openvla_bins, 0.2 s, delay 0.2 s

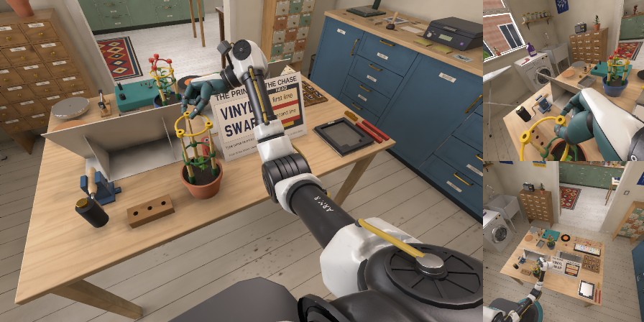R -152 -140 614, -49 87 8, -77 -47 43, 8, tips 16 30 124, 15 64 125, 7 44 67, -10 42 60, -21 40 54. Base. Head -27 47. Camera 671, 1 -67 -74

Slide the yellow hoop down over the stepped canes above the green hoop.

128 129 129 127 128 128 0 128 128 128 128 128 128 128 128 128 128 128 128 128 128 128 128 128 128 128 128
